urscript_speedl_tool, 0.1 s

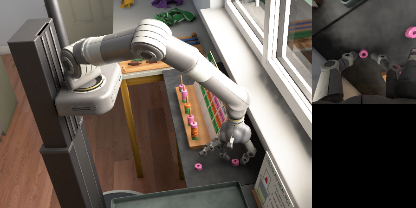R 191 1053 1121, -1 100 0, -90 -1 43, 39, tips 0 -32 176, 30 125 156, 0 30 178, -30 119 162. Camera 1083, -6 56 82, 99 11 0

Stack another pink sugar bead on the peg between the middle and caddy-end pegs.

speedl(in_tool([-0.009, -0.005, 0.015, 0.00, 0.00, 0.00]), a=5)
rq_move(207)
set_thumb([0.000, -0.037, 0.000])
set_index([0.000, -0.028, 0.018])
set_middle([0.000, 0.000, 0.000])
set_ring([0.000, -0.006, 0.016])
